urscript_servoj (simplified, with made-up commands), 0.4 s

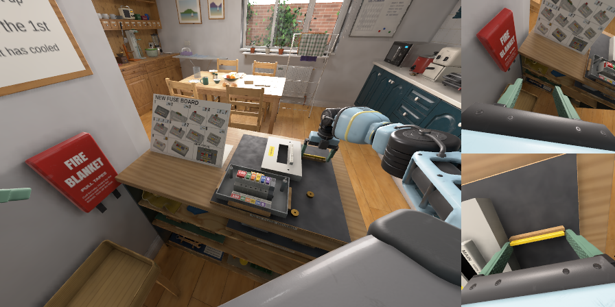R joints 102 53 -100 39 -80 77 24, 549 -603 44, 1 1 -100, -62 -78 -1, 107. L joints 115 81 -74 130 -93 69 27, 452 307 300, 61 -28 -74, -42 -91 0, 62. Torso joints 466. Base. Head -20 40. Camera 155 -28 534, 72 -26 -64, -33 -94 0
right: servoj([1.7873, 0.9269, -1.7461, 0.6859, -1.3957, 1.3437, 0.4158])
right: rq_move(7)
left: servoj([2.0091, 1.4121, -1.2907, 2.2681, -1.6268, 1.1961, 0.4782])
left: rq_move(111)
set_torso([0.466])
set_base([0.000, 0.000, 0.0000])
set_head([-0.3413, 0.6968])

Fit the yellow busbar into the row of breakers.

right: rq_move(112)
set_head([-0.3384, 0.6970])
